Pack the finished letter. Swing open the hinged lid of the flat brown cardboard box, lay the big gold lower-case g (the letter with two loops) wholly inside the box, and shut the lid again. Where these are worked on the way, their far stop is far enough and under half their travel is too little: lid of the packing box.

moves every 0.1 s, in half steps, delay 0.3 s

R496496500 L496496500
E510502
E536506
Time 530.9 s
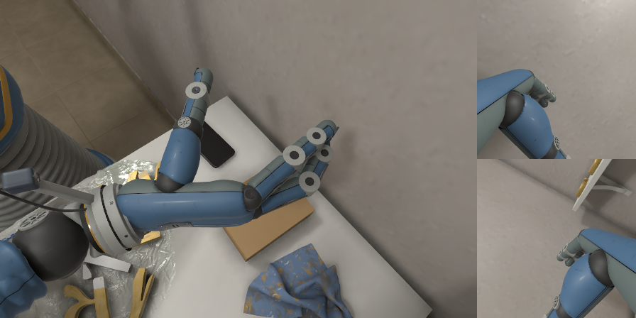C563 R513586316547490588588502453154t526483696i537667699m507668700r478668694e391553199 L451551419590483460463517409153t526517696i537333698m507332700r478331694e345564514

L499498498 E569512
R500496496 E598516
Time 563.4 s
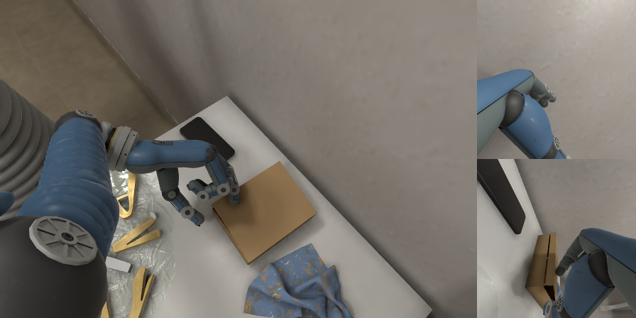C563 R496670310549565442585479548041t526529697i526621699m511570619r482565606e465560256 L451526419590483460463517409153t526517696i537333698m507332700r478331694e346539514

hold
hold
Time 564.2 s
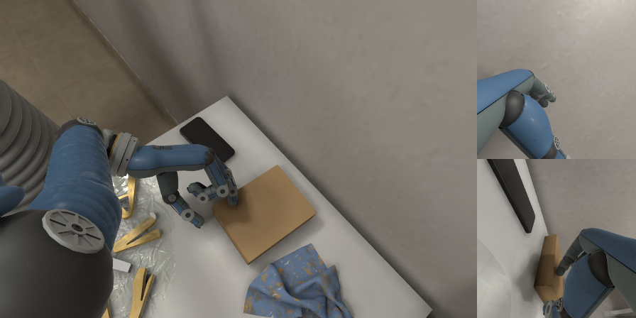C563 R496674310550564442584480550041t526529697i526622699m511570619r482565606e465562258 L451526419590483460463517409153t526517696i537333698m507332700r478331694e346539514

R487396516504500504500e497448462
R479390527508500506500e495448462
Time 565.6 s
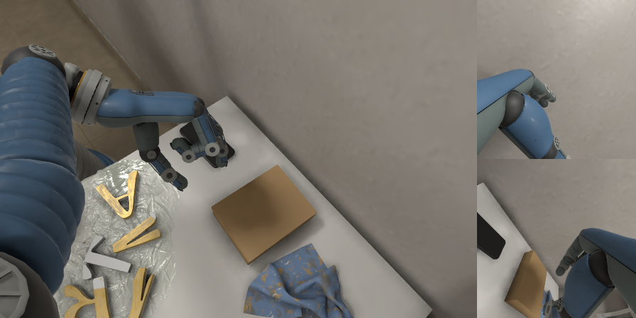C563 R489643320543575449586483548041t526529697i526621699m511570619r482565606e465546248 L451526419590483460463517409153t526517696i537333698m507332700r478331694e346540514

hold
hold
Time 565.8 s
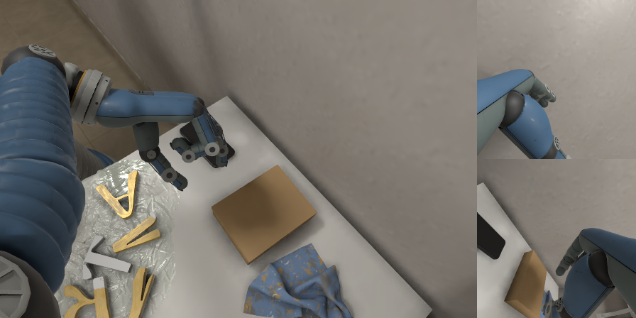C563 R489643320543575449586483548041t526529697i526621699m511570619r482565606e465546248 L451526419590483460463517409153t526517696i537333698m507332700r478331694e346540514

hold
hold
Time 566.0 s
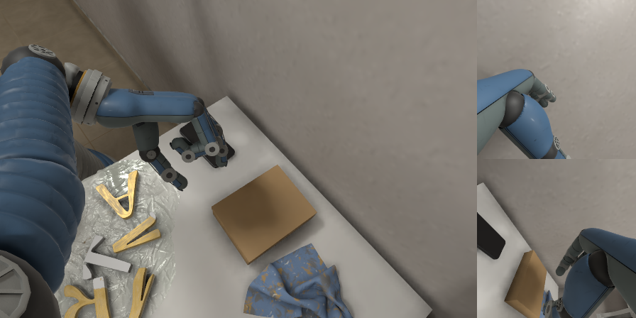C563 R489643320543575449586483548041t526529697i526621699m511570619r482565606e465546248 L451526420590483460463517409153t526517696i537333698m507332700r478331694e346540514

hold
hold
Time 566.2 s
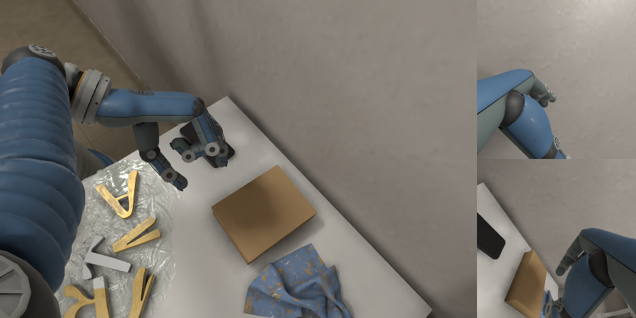C563 R489643320543575449586483548041t526529697i526621699m511570619r482565606e465546248 L451526419590483460463517409153t526517696i537333698m507332700r478331694e346539514

done
